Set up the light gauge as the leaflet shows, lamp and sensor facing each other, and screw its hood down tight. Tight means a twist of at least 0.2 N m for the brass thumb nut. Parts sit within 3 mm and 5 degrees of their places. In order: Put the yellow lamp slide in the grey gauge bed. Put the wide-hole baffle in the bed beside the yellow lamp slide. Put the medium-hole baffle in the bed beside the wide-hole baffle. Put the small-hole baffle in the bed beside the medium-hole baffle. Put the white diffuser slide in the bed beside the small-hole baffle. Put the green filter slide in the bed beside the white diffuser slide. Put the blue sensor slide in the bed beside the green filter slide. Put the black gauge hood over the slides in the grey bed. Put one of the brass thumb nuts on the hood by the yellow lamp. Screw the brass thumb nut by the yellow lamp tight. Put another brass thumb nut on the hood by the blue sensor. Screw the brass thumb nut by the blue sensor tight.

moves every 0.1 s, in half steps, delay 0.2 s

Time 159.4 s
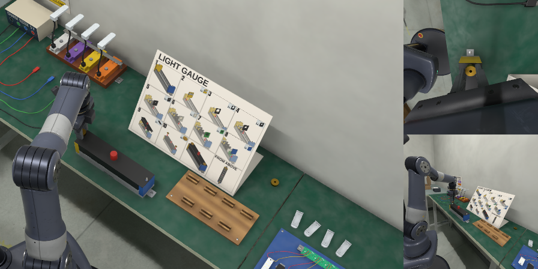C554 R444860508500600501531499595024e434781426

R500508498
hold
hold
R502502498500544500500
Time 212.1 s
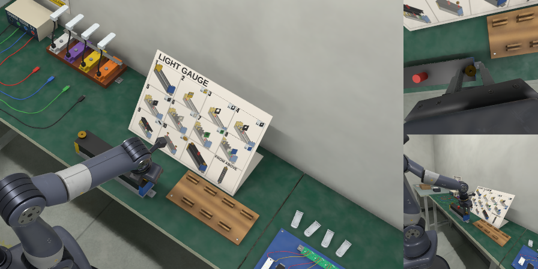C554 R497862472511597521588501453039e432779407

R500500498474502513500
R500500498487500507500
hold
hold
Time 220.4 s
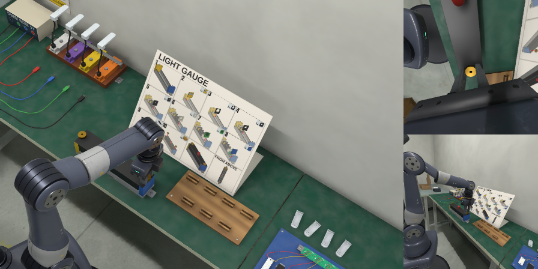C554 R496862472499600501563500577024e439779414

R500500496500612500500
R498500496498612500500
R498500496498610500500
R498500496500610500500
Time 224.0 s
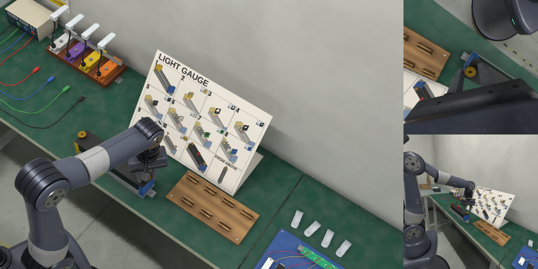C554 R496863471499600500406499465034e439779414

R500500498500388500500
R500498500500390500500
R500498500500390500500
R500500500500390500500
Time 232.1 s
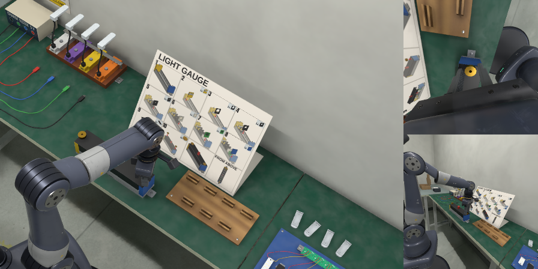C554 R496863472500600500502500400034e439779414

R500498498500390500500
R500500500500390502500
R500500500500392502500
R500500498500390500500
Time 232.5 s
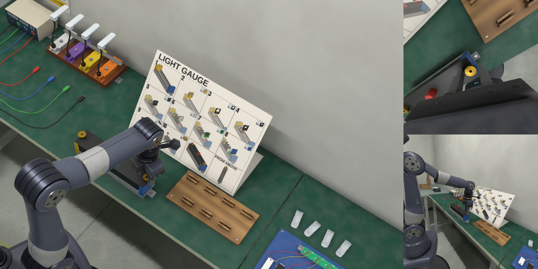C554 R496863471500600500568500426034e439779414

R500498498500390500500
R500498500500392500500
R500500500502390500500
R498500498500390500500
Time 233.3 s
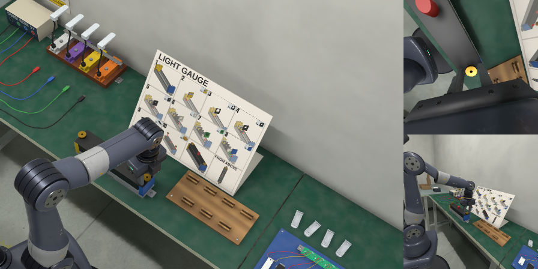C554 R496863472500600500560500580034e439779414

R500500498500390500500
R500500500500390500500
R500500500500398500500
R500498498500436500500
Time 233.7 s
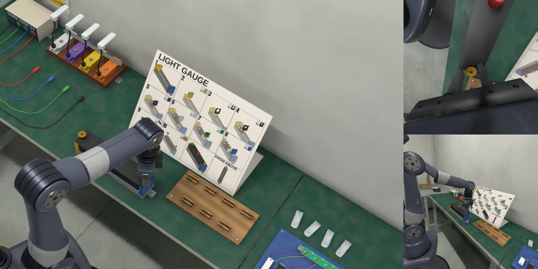C554 R496863471500600500493500600034e439779414

R500498498
hold
hold
R500500500500500500466
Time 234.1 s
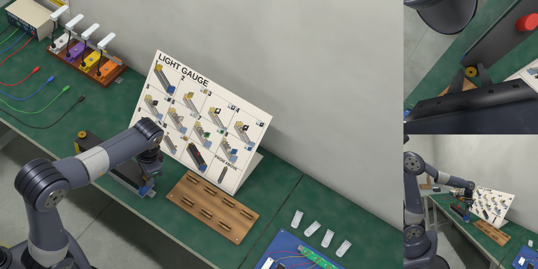C554 R496863471500600500456500590034e439779414

hold
hold
hold
R500500498502524500500
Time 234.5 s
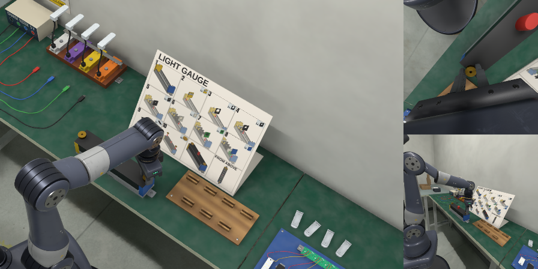C554 R496863471500600500456500590025e439779414

R500500498502568500500
R500500498500600500500
R500500498500610500500
R500500498500608500500
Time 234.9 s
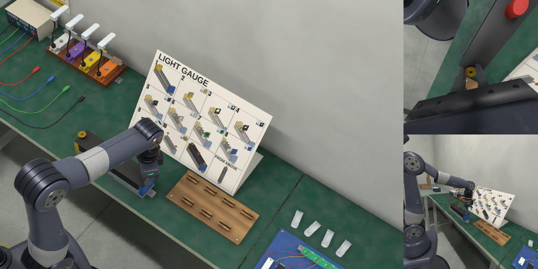C554 R496863472500600501498499600024e439779414

R500500498500610500500
R500500498500608500500
R500500498500610500500
R500500498500610500500
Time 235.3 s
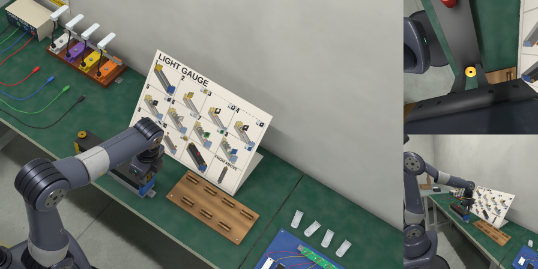C554 R496863472500600500571500570024e439779414

R498500496500610500500
R498500496500610500500
R498500496500610500500
R498500496500608500500
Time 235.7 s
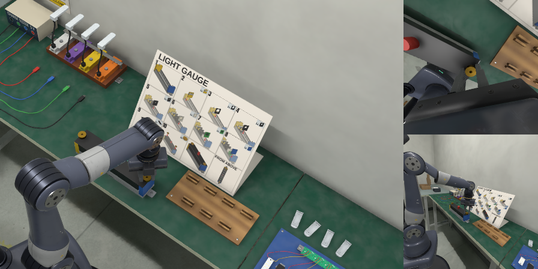C554 R497863472500600500600500505024e439779414

R498500496500608500500
R498500496500610500500
R498500496500610500500
R498500498500610502500
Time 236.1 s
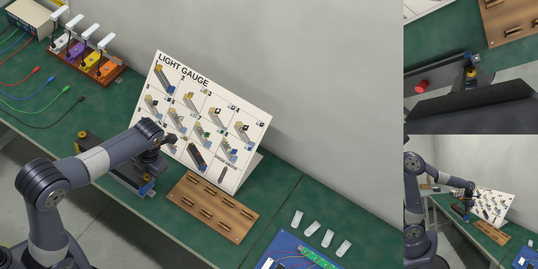C554 R497863472500600501564500424024e439779414

R496500498500610502500
R496500498500610500500
R496500498500610500500
R496500498500610500500
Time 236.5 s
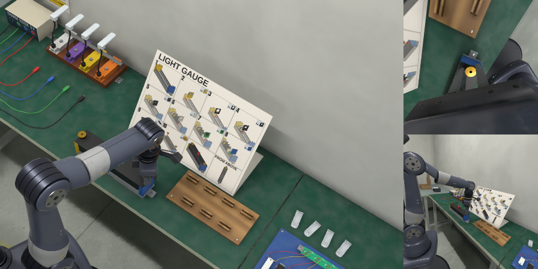C554 R497863472500600500488500401024e439779414

R496500498500608502500
R496500498500610502500
R498500498500610500500
R498500500500610500500
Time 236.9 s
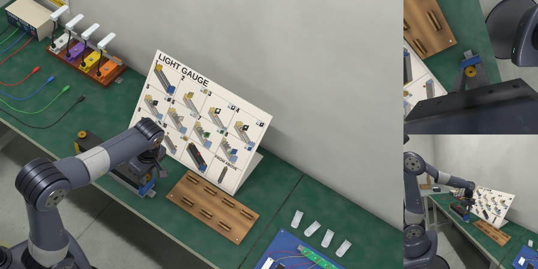C554 R497863471499600500426500433024e439779414

R498500500500610500500
R498500500500610500500
R498500500500612500500
R498500500500586500500
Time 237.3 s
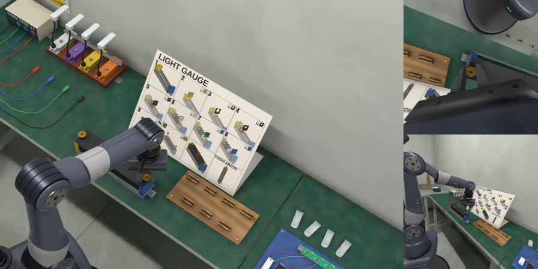C554 R497863471499600500400499508024e439779414

R498500500500542500500
hold
hold
R498500500500500500510
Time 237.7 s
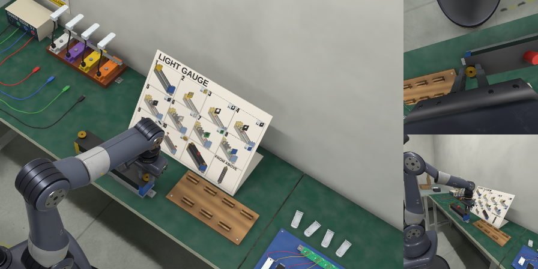C554 R497863471499600500417499555024e439779414

hold
hold
R502498498
R502498498500492500500
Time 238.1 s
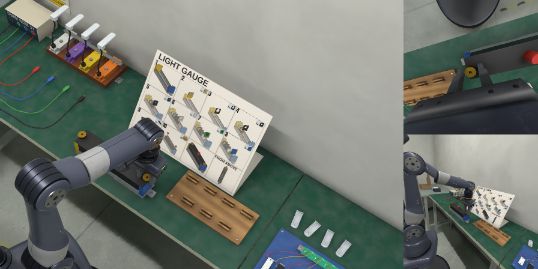C554 R496863472499600500417499555034e439779414

R500500498500454500500
R500500498500412500500
R500498500500394500500
R500498500500390500500
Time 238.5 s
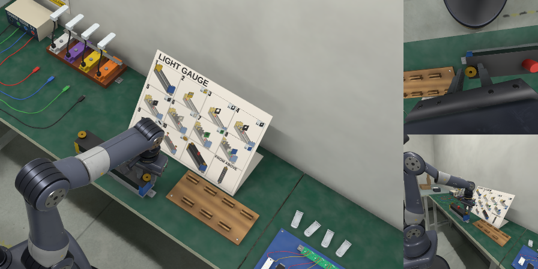C554 R496863471499600500406499535034e439779414

R500500498500390502500
R500500498500390502500
R500500498502392500500
R500500498502390500500
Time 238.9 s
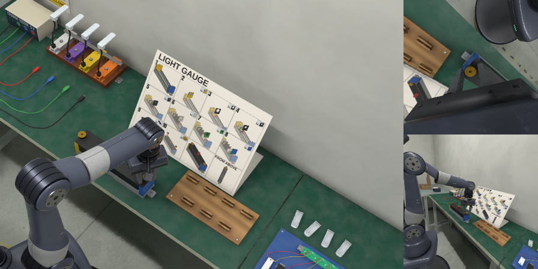C554 R497863471499600500416499446034e440779415

R500498498500390500500
R500498500500390500500
R500500500500390500500
R500500500500390500500
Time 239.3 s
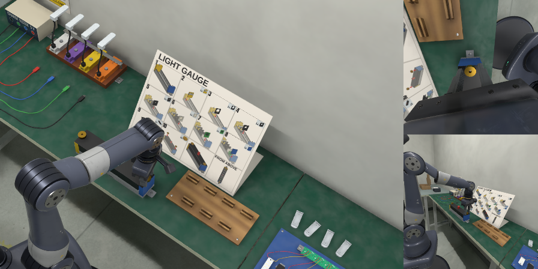C554 R496863471499600500482500402034e439779414

R500500498500390500500
R500498498500390500500
R500498498500390500500
R500500500500390500500
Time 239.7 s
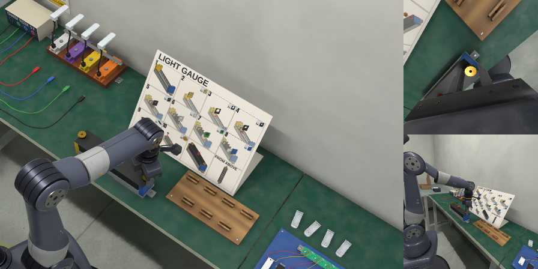C554 R496863471500600500552500414034e439779414

R500500500500390500500
R500500498500390500500
R500498498500392500500
R500498498500390500500
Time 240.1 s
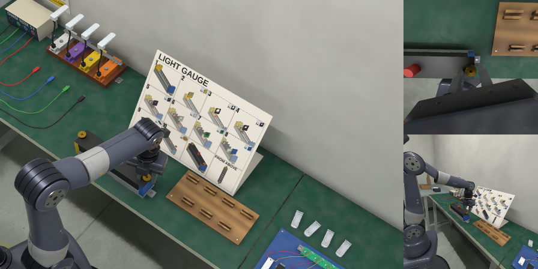C554 R496863472500600500598500480034e439779414

R500500500500390500500
R500500500500390500500
R500500498500392500500
R500500498500392500500
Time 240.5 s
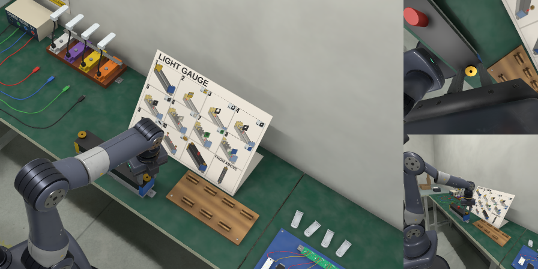C554 R497863472500600501575500566034e439779414

R500500498500390500500
R500498500500390500500
R500498500500392500500
R498500498500398500500
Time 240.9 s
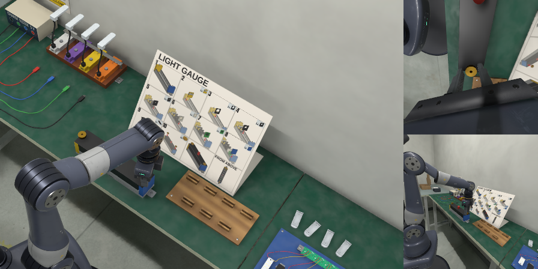C554 R497863471499600501513500599034e439779414

R498500498500434500500
hold
hold
R500500500500500500500
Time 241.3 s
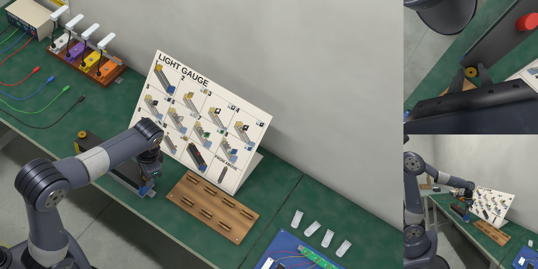C554 R496863471499600500455499589034e439779414

hold
R502498498500500500466
hold
R500500498
hold
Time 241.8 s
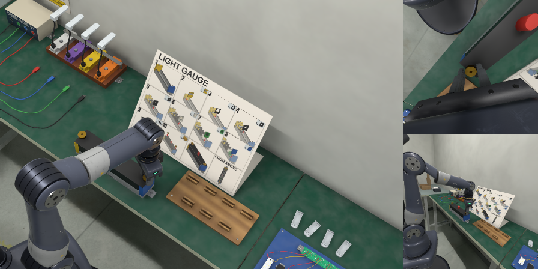C554 R497863471499600500455500589025e439779414

R500500498500508500500
R500500498500544500500
R500500498500582500500
R500500498500602500500
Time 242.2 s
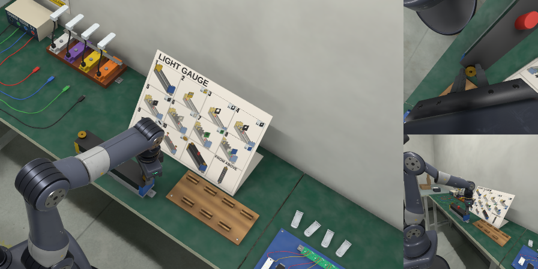C554 R496863472499600500461499592024e439779414

R500500498500604500500
R500500498500604500500
R500500498500604500500
R500500498500606500500
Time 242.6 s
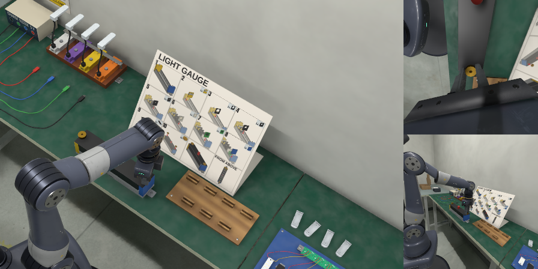C554 R496863472499600501542500591024e439779414

R500500498500604500500
R500500498500606500500
R498500498498606500500
R498500496498604500500
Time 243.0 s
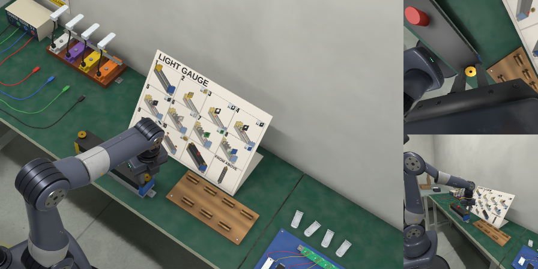C554 R497863472499600501594500533024e439779414

R498500496500604500500
R498500496500604500500
R498500496500606500500
R498500496498606500500
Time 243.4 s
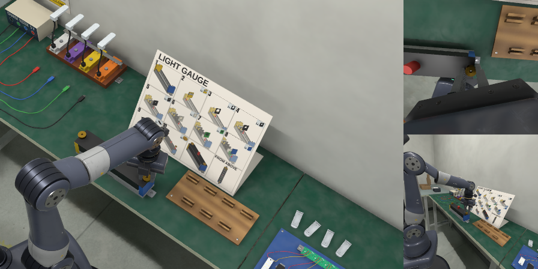C554 R497863472500600501591501458024e439779414

R498500498498604500500
R498500498500604500500
R498500498500604500500
R498500498500606500500
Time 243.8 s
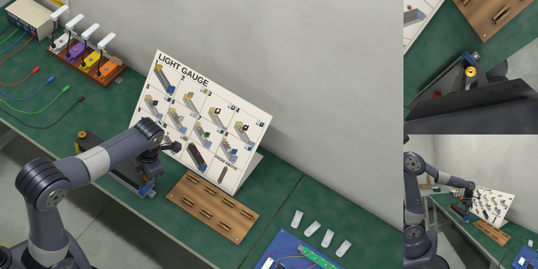C554 R497863472500600500534500406024e439779414

R498500498500606500500
R498500498500604500500
R498500498500604500500
R498500498500606500500
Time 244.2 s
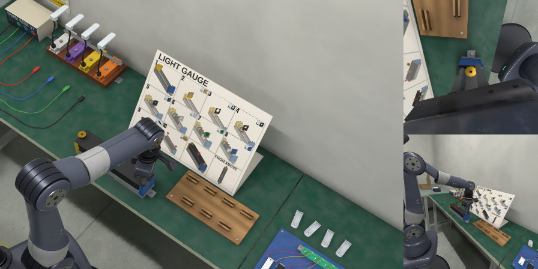C554 R497863472500600500466500406024e439779414

R498500498500600500500
R498500498500580500500
R498500498500558500500
R498500500500550500500
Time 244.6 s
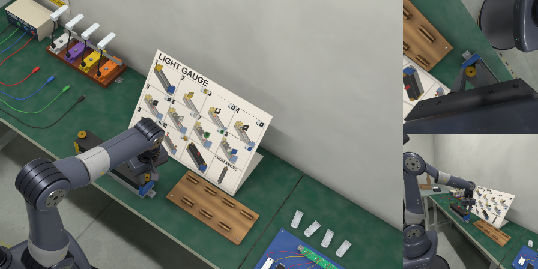C554 R497863471499600500409499459024e439779414

R498500500500544500500
R498500498500528500500
R498500498
R498500498500504502500
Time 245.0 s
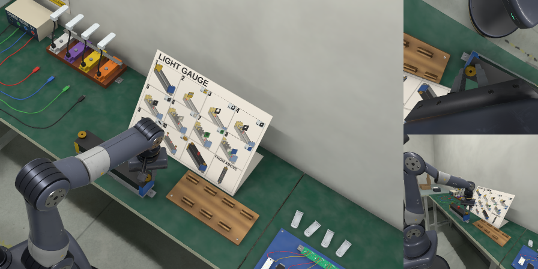C554 R497863472500600500401500486025e439779414

hold
R498500498500500500513
R498500498500500500500
hold
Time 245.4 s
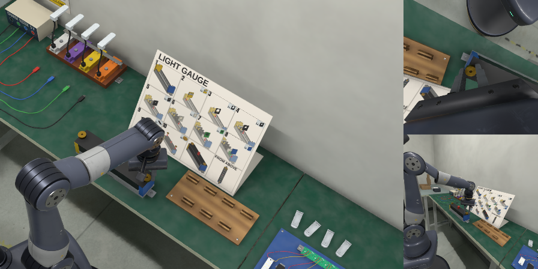C554 R497863472499600500401499489025e440779414

hold
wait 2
R502472500504500496532
R502444500511500491500
R495428493518500482500
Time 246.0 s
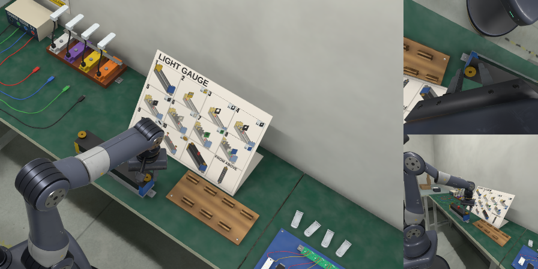C554 R496863471499600500401499489038e439779414

R486422484523500476500
R475422475527500475500
R469428469527500475500
R469438467523500476500
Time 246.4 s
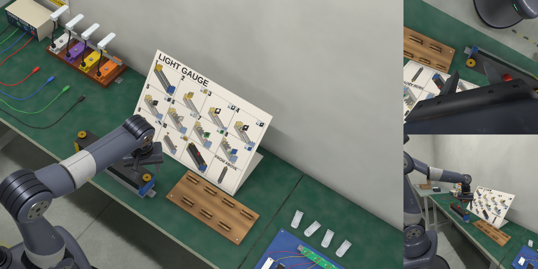C554 R495849470511599512401513490064e429779404

R475448471518500478500
R484468484511500487500
R495488493504500496500
hold
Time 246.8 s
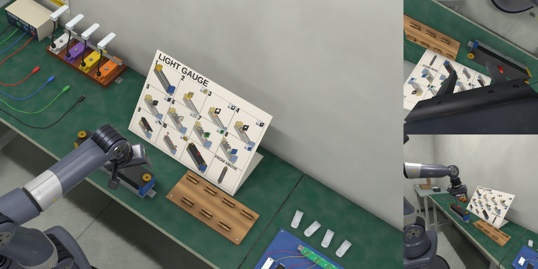C554 R489835464529591529405532494070e412783387

hold
hold
R500500500
hold
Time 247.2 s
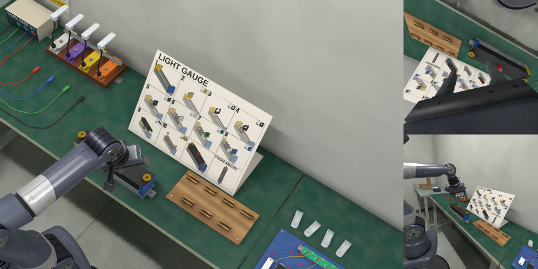C554 R488834463530590531406534494070e410784386

hold
hold
hold
hold
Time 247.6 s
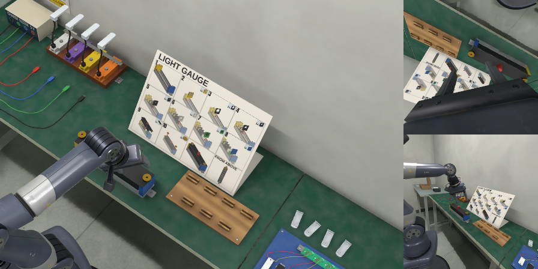C554 R488834463530590531406533494070e410784386

hold
hold
hold
hold
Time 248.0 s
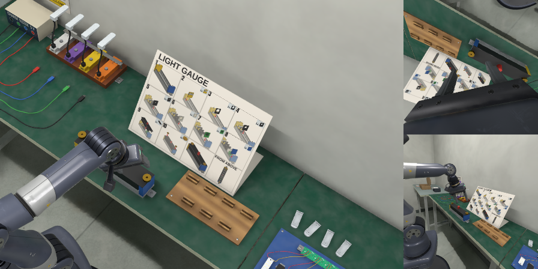C554 R488834463530590531406533494070e410784386

done
